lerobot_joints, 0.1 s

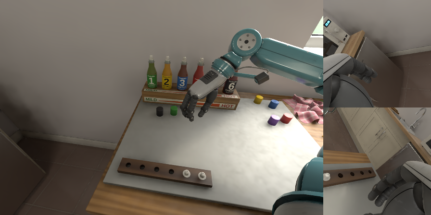R joints -25 88 52 117 127 -75 -52, 401 -327 154, 3 9 -100, 22 97 9, 23, tips 15 28 124, 23 65 126, 6 66 126. L joints 126 84 -58 118 96 -105 34, 402 398 323, 0 0 -100, -100 0 0, 96, tips 15 12 123, 21 -106 124, 4 -106 125. Torso joints 183. Base. Head -36 39. Camera 194 -50 447, 63 -45 -63, -58 -81 0
{"right_j1.pos": -24.9, "right_j2.pos": 88.4, "right_j3.pos": 51.6, "right_j4.pos": 116.6, "right_j5.pos": 127.4, "right_j6.pos": -74.7, "right_j7.pos": -52.5, "right_grip.pos": 24, "right_thumb_x.pos": 15.3, "right_thumb_y.pos": 28.0, "right_thumb_z.pos": 124.5, "right_index_x.pos": 23.3, "right_index_y.pos": 65.5, "right_index_z.pos": 125.9, "right_middle_x.pos": 6.4, "right_middle_y.pos": 66.0, "right_middle_z.pos": 125.9, "left_j1.pos": 125.8, "left_j2.pos": 84.3, "left_j3.pos": -58.4, "left_j4.pos": 117.6, "left_j5.pos": 96.3, "left_j6.pos": -105.0, "left_j7.pos": 33.8, "left_grip.pos": 100, "left_thumb_x.pos": 15.2, "left_thumb_y.pos": 12.0, "left_thumb_z.pos": 123.1, "left_index_x.pos": 21.2, "left_index_y.pos": -105.7, "left_index_z.pos": 124.2, "left_middle_x.pos": 4.1, "left_middle_y.pos": -106.2, "left_middle_z.pos": 125.3, "t1.pos": 183.2, "forward.pos": 0.0, "left.pos": 0.0, "turn_left.pos": 0.0, "pan.pos": -35.5, "tilt.pos": 38.7}

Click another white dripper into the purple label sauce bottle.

{"right_j1.pos": -27.1, "right_j2.pos": 89.2, "right_j3.pos": 47.9, "right_j4.pos": 124.3, "right_j5.pos": 129.0, "right_j6.pos": -71.5, "right_j7.pos": -58.7, "right_grip.pos": 24, "right_thumb_x.pos": 15.4, "right_thumb_y.pos": 27.7, "right_thumb_z.pos": 124.5, "right_index_x.pos": 23.3, "right_index_y.pos": 64.9, "right_index_z.pos": 125.9, "right_middle_x.pos": 6.4, "right_middle_y.pos": 66.1, "right_middle_z.pos": 125.8, "left_j1.pos": 125.8, "left_j2.pos": 84.3, "left_j3.pos": -58.4, "left_j4.pos": 117.7, "left_j5.pos": 96.3, "left_j6.pos": -105.0, "left_j7.pos": 33.8, "left_grip.pos": 100, "left_thumb_x.pos": 15.2, "left_thumb_y.pos": 12.0, "left_thumb_z.pos": 123.1, "left_index_x.pos": 21.2, "left_index_y.pos": -105.7, "left_index_z.pos": 124.2, "left_middle_x.pos": 4.1, "left_middle_y.pos": -106.2, "left_middle_z.pos": 125.3, "t1.pos": 183.2, "forward.pos": -0.2, "left.pos": 0.1, "turn_left.pos": 0.0, "pan.pos": -35.5, "tilt.pos": 38.7}
